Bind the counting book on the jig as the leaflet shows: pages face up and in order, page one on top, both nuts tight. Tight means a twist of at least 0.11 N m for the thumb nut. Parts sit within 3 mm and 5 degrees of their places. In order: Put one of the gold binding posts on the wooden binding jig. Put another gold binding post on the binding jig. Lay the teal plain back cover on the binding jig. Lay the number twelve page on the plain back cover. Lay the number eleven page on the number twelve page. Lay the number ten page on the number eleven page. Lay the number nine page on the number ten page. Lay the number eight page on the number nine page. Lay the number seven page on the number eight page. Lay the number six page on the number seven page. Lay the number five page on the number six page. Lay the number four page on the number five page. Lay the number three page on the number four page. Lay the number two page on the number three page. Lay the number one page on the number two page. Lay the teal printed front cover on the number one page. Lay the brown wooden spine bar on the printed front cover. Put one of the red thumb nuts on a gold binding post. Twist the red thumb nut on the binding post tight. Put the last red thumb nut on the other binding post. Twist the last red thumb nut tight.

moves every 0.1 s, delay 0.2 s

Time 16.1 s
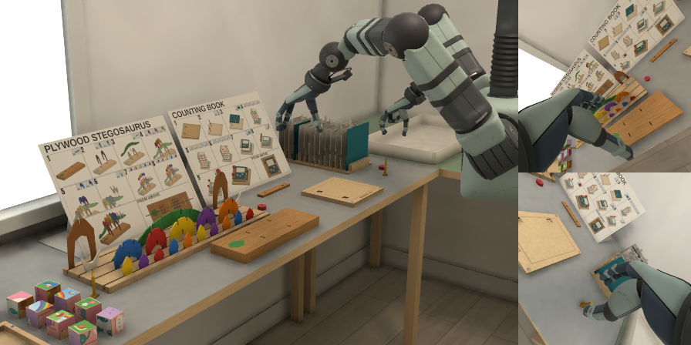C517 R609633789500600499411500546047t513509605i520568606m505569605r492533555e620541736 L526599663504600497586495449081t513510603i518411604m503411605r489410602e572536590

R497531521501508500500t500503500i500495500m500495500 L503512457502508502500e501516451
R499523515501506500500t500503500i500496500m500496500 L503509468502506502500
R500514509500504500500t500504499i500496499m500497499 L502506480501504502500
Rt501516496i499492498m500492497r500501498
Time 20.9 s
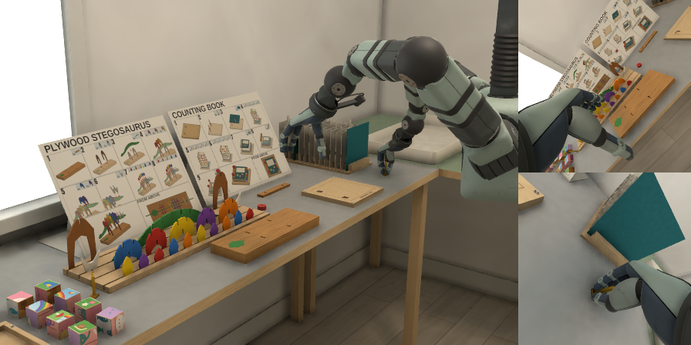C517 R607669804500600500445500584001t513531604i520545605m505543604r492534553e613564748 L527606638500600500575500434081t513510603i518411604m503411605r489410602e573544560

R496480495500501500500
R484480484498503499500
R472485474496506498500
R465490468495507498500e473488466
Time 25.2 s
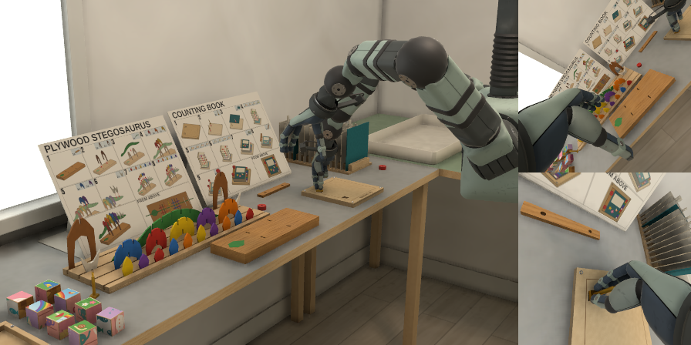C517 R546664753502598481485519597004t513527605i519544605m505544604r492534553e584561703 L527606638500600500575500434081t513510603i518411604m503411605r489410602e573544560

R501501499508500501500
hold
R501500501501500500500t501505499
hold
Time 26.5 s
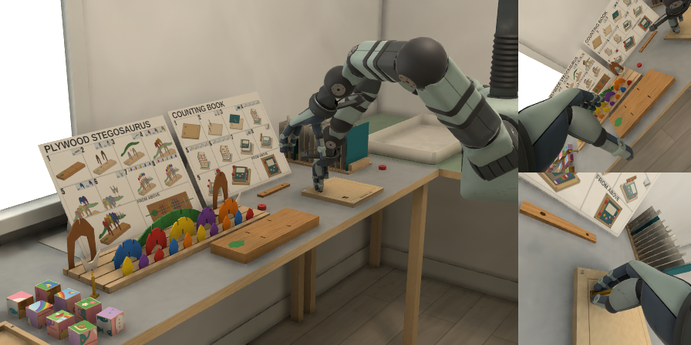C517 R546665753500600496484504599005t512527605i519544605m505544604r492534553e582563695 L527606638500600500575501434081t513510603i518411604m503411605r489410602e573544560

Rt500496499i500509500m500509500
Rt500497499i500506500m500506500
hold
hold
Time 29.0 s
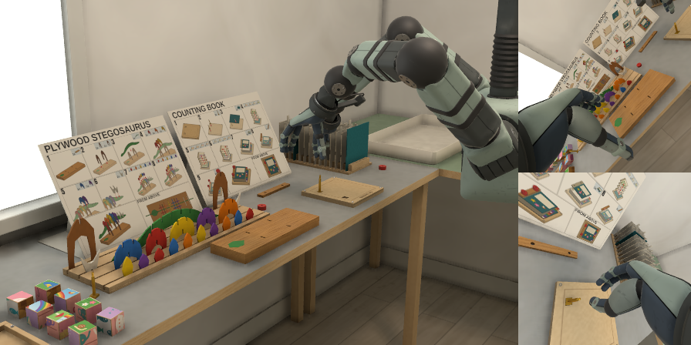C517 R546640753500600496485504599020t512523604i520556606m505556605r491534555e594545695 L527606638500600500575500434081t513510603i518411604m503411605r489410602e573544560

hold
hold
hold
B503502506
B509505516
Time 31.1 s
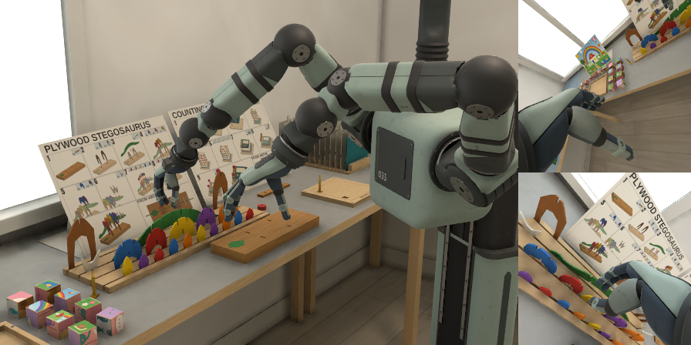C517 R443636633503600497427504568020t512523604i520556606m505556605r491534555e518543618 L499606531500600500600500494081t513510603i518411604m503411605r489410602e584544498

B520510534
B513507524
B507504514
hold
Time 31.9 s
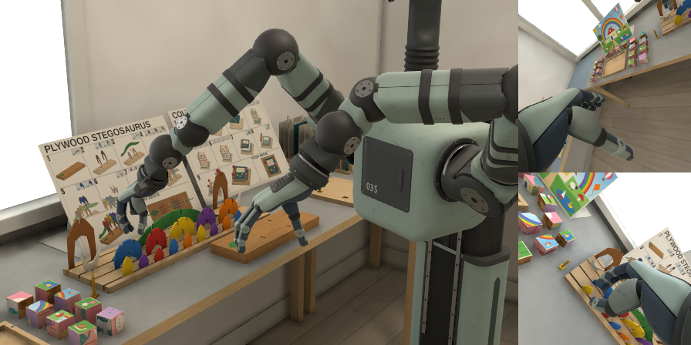C517 R432636595503600497417504555020t512523604i520556606m505556605r491534555e508543592 L504606504499600500599501511081t513510603i518411604m503411605r489410602e593544485

hold
hold
hold
R493506496
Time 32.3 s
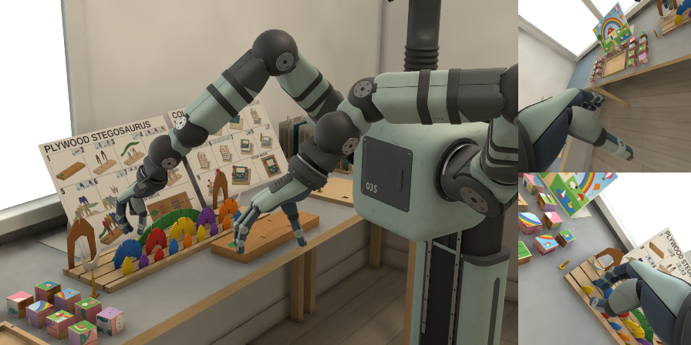C517 R431636595503600497417504555020t512523604i520556606m505556605r491534555e508543592 L504606504500600500599500511081t513510603i518411604m503411605r489410602e593544485

R483514491501501501500
R476520488501502501500
R473523486501503501500
R472523485501503502500
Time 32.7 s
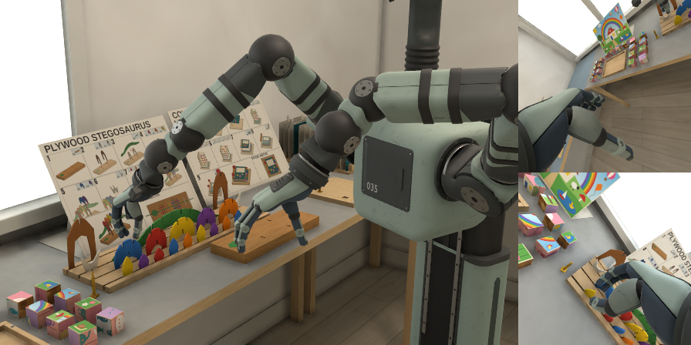C517 R428639593503600498417504555020t512523604i520556606m505556605r491534555e505547591 L504606504499600500599501511081t513510603i518411604m503411605r489410602e593544485

R474522486501502502500
R479518488
R484514491500501501500
R492507496
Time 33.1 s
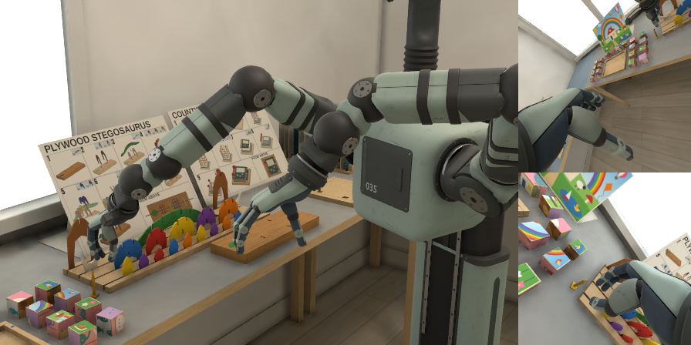C517 R415649587501600500419501559020t512523604i520556606m505556605r491534555e496562587 L504606504500600500599500511081t513510603i518411604m503411605r489410602e593544485

hold
R501498501500500501500
hold
R500500501
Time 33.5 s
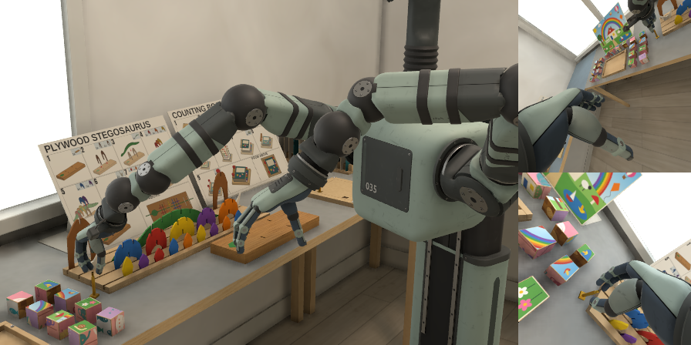C517 R411653584501600500420501560020t512523604i520556606m505556605r491534555e493569587 L504606504500600500599500511081t513510603i518411604m503411605r489410602e593544485

R497505506
R496511512
R498517510
R500520504
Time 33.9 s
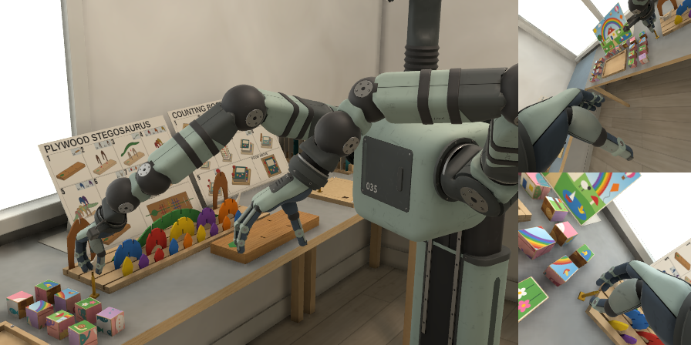C517 R410654585500600500420500560020t512523604i520556606m505556605r491534555e492570587 L504606504499600500599501511081t513510603i518411604m503411605r489410602e593544485

R501521501
R501517500
R501509501
R501503501
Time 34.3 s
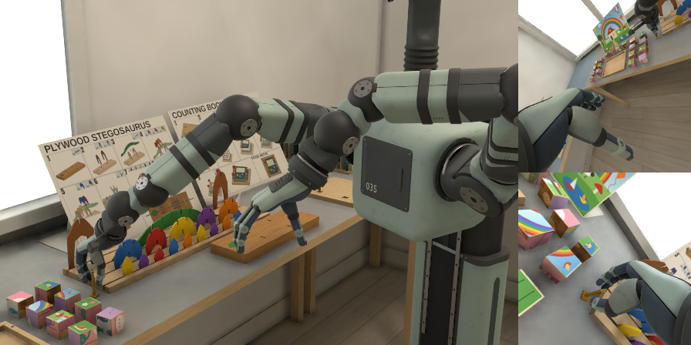C517 R409662587500600500420500560020t512523604i520556606m505556605r491534555e490576588 L504606504500600500599500511081t513510603i518411604m503411605r489410602e593544485

hold
hold
R501503501t500501501i500497500m500498500
R502506501t500504501i500494500m500495500
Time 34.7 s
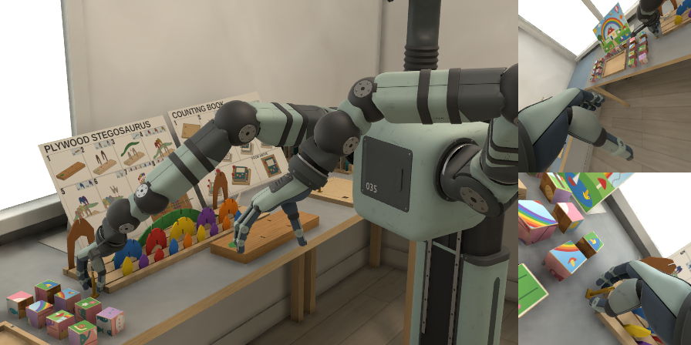C517 R409665587500600500420500560020t512523604i520556606m505556605r491534555e489578588 L504606504500600500599500511081t513510603i518411604m503411605r489410602e593544485

R502507501i500494500
R501505501t500506500i500494500m500495500
R501503501t500506500i500494500m500495500
Rt500501500i500496500m500495500
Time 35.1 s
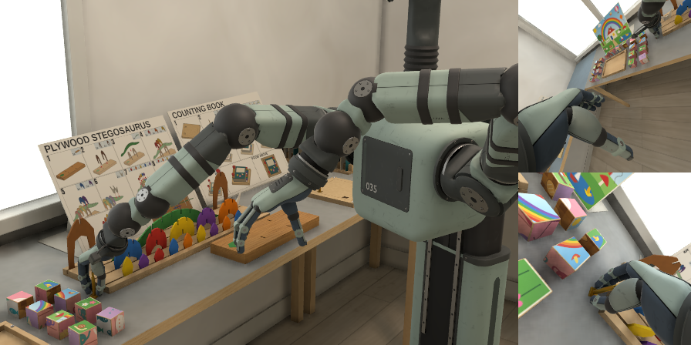C517 R410667587500600500420500560013t512526605i520551606m505552605r491534555e489579587 L504606504500600500599500511081t513510603i518411604m503411605r489410602e593544485

Ri499499499m500495500
Rm500495500
R501503501t501506499i499495499m500500499
R501504501r500500499
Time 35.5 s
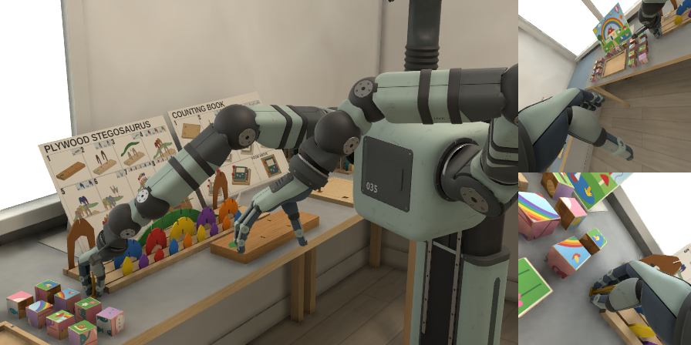C517 R410668587500600500420500560007t512527605i520548606m505545605r492534555e489580587 L504606504500600500599501511081t513510603i518411604m503411605r489410602e593544485

R501504501500500500500m500502500
R501504501r500500498
hold
hold
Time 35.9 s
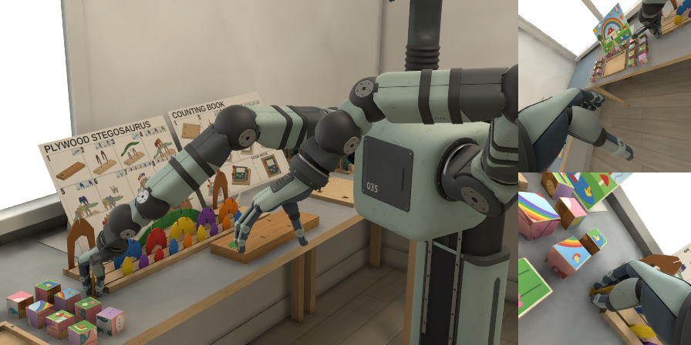C517 R409668587499600500420499560007t512527605i520547606m505546605r492534554e489580587 L504606504499600500599501511081t513510603i518411604m503411605r489410602e593544485

R502503501
R502502501
R501501501
hold
R501501501
hold
Rt501505499i499496499m500498500
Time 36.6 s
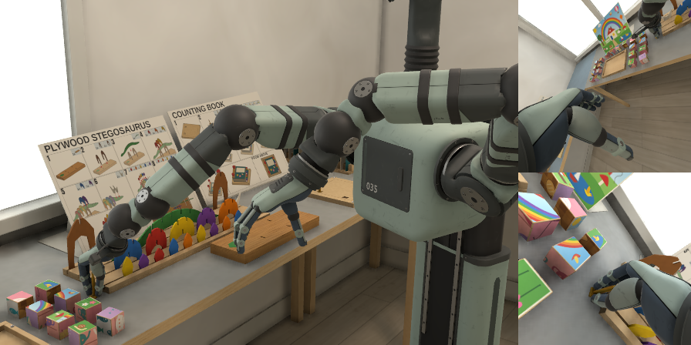C517 R409668587499600500420500560006t512528605i520547606m505546605r492534553e489580587 L504606504500600500599500511081t513510603i518411604m503411605r489410602e593544485

hold
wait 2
R501490501
R501477501
R501462500
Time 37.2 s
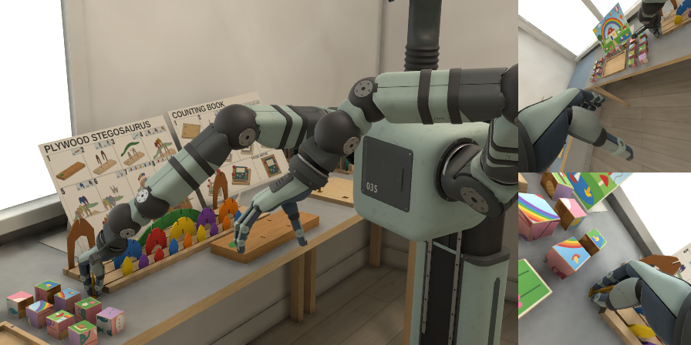C517 R409667587499600500420499560003t512529605i520544606m505545605r492534553e489580587 L504606504499600500599501511081t513510603i518411604m503411605r489410602e593544485

R501453500501500500500
R500448500
R500449501
R500450501
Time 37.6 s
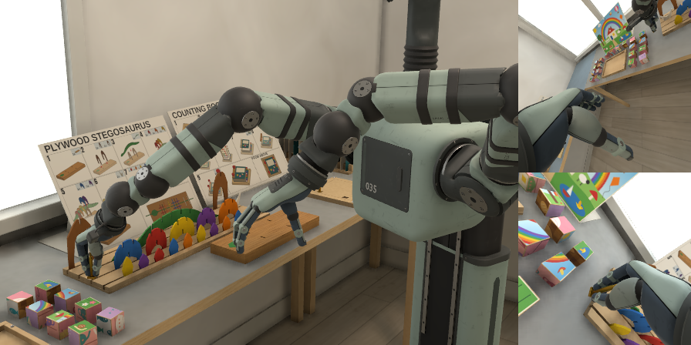C517 R409656587500600500420500560002t512530605i520545606m505545605r492534553e492569588 L504606504500600500599500511081t513510603i518411604m503411605r489410602e593544485

R500453501
R501462501
R501472501
R501486501
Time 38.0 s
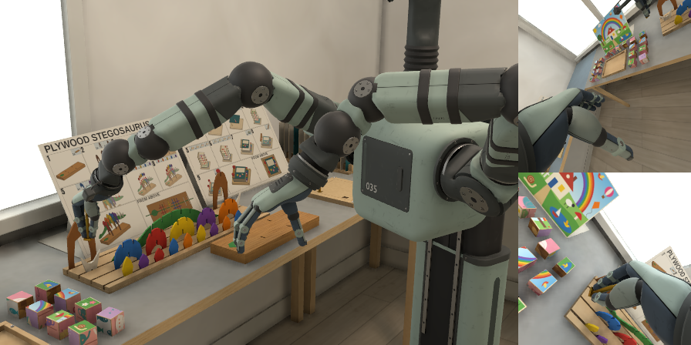C517 R410632587500600501420499560002t512530605i520545606m505545605r492534553e497558590 L504606504500600500599500511081t513510603i518411604m503411605r489410602e593544485

hold
R500499501
hold
hold
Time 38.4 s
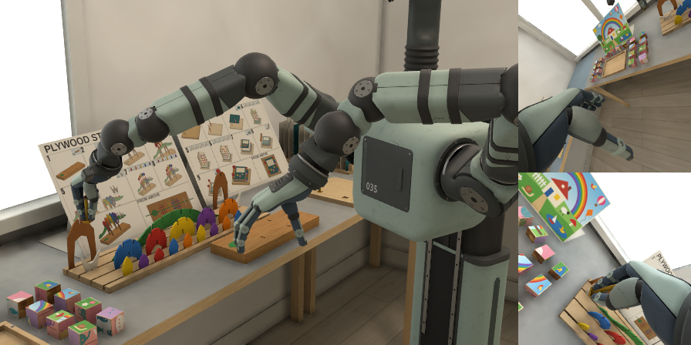C517 R410624587500600501420500560002t512530605i520545606m505545605r492534553e498554591 L504606504500600500599500511081t513510603i518411604m503411605r489410602e593544485

B496497494
B490492484
B482487473
B475482463
B469477453
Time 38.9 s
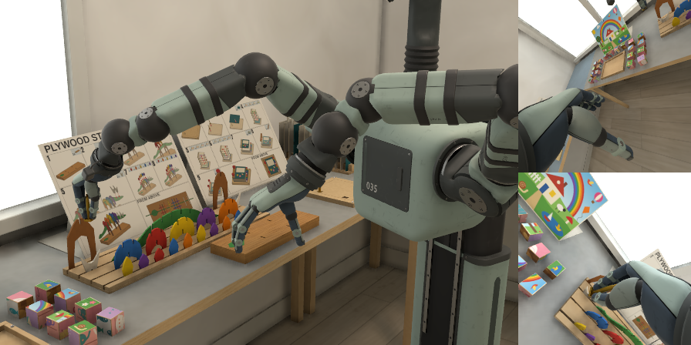C517 R410624592500600501421499561002t512530605i520545606m505545605r492534553e499554595 L503607507500600500600500509081t513510603i518411604m503411605r489410602e591544487

R502499503499500501500 B464473445
B458470437
B454468431
B451466426
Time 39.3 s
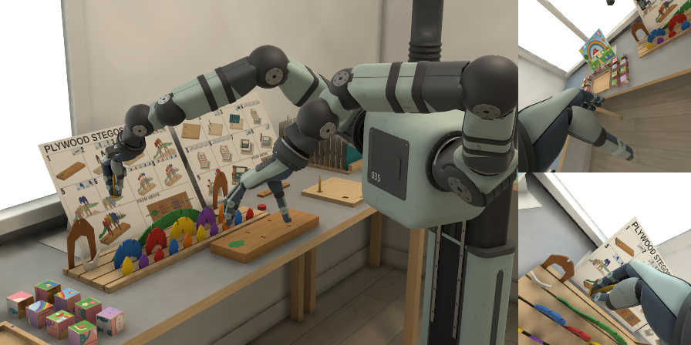C517 R419624633499600501430499572002t512530605i520545606m505545605r492534553e507554622 L498606536500600500600500495081t513510603i518411604m503411605r489410602e583544503

B449465424
B448465423
B448465422
B449465423
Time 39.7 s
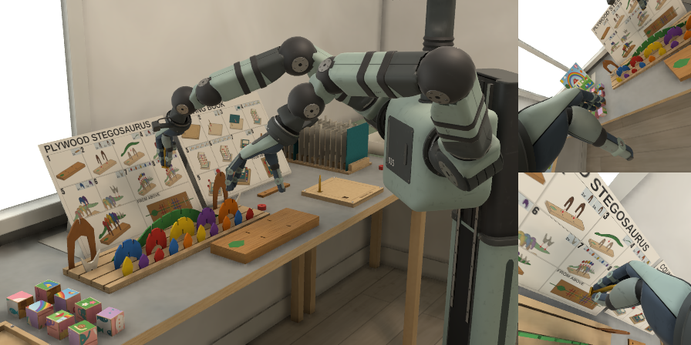C517 R443624693499600500448499585002t512530605i520545606m505545605r492534553e527554663 L499606581500600500596500473081t513510603i518411604m503411605r489410602e575544530

B452466428
B456469434
B460472440
B466476448
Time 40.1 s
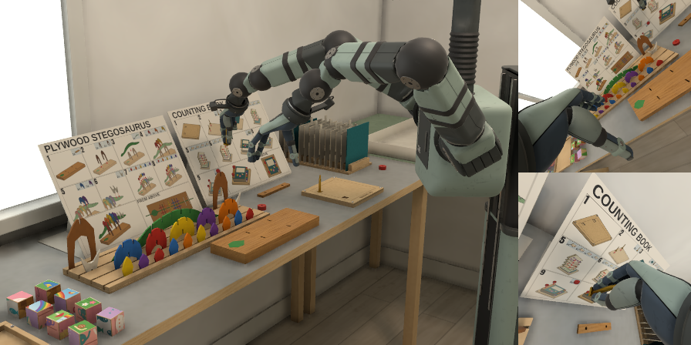C517 R482624749499600500469500595002t512530605i520545606m505545605r492534553e557554700 L511606626499600500588500452081t513510603i518411604m503411605r489410602e572544559

B472479456
B478484466
B485488476
B492494487
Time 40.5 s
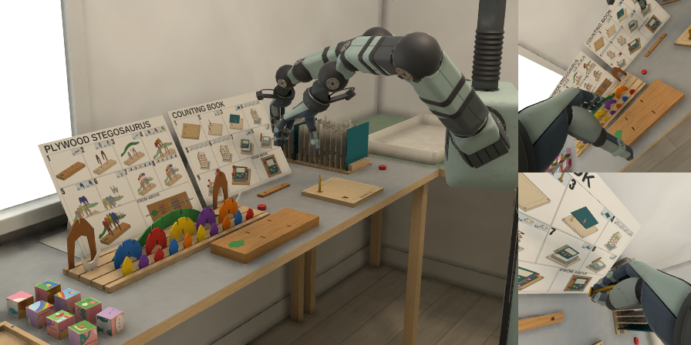C517 R517624782499600500485500599002t512530605i520545606m505545605r492534553e582554721 L526606656499600500578500438081t513510603i518411604m503411605r489410602e575544580

hold
hold
hold
hold
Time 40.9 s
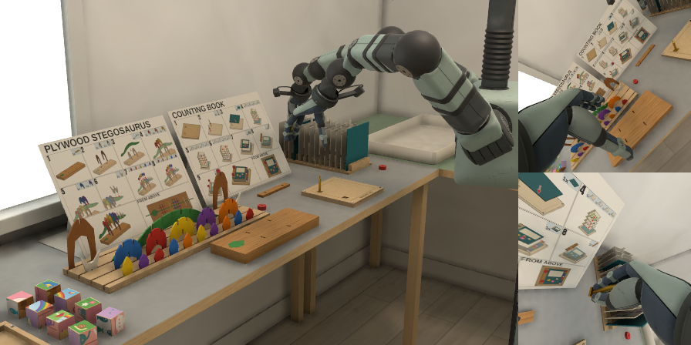C517 R529624790499600500490500599002t512530605i520545606m505545605r492534553e590555726 L531606664499600500575500434081t513510603i518411604m503411605r489410602e576544586

hold
hold
hold
hold
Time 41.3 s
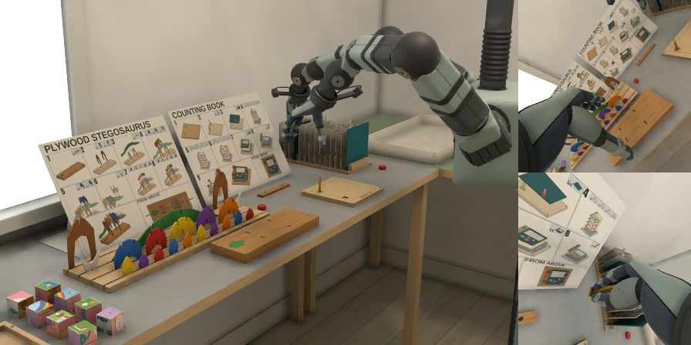C517 R527624789500600501490499599002t512530605i520545606m505545605r492534553e590554726 L530606663500600500575500434081t513510603i518411604m503411605r489410602e576544585

R509505490498497500500
R518510479495494500500
R526515469493492500500
R530520463492491499500
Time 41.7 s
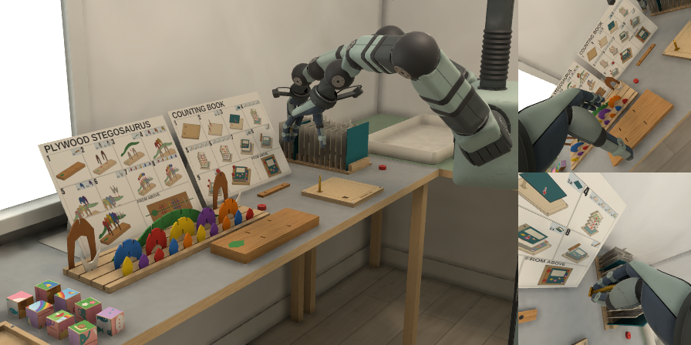C517 R529625788500600499488501599002t512530605i520545606m505545605r492534553e591553726 L530606664500600500575500434081t513510603i518411604m503411605r489410602e576544585

R531523462493490500500
R530525462493490500500
R529525462494490500500
R529526462494491500500
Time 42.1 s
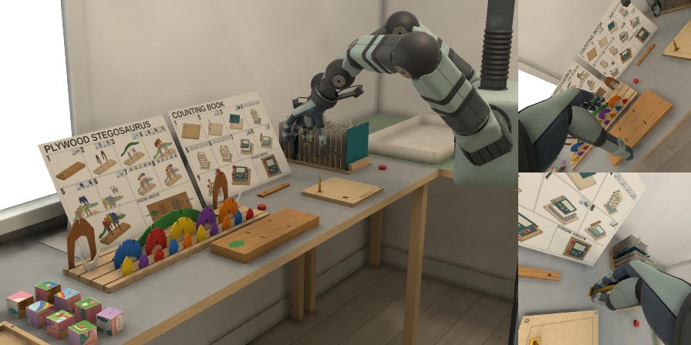C517 R539633774501600490476510597002t512530605i520545606m505545605r492534553e598543722 L530606663500600500575501434081t513510603i518411604m503411605r489410602e576544585

R529527462494491501500
R528527464495492501500
R527529464495492501500e495504499
R525529465495492501500e493507506
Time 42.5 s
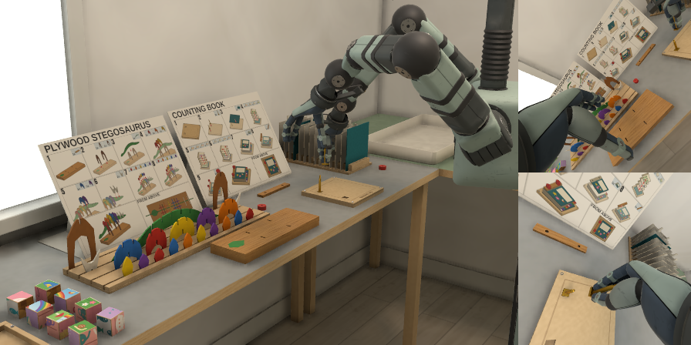C517 R552646755502598481461518590002t512530605i520545606m505545605r492534553e602540720 L530606663500600500575500434081t513510603i518411604m503411605r489410602e576544585

R520524472496494502500e492509505
R514517481497496502500
R509509490498498500500
hold
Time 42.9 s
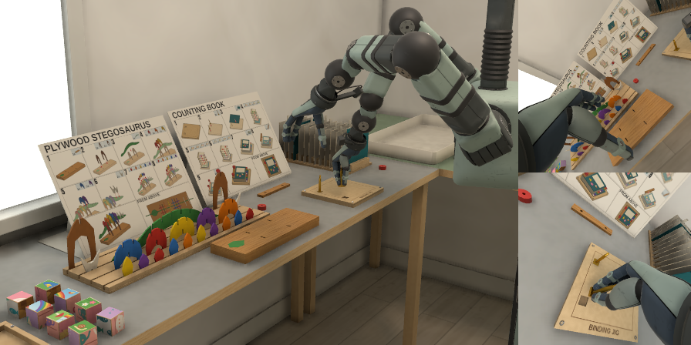C517 R562658740502597475450523584002t512530605i520545606m505545605r492534553e599542720 L530606663500600500575500434081t513510603i518411604m503411605r489410602e576544585

hold
hold
hold
hold
R499502500500500501500
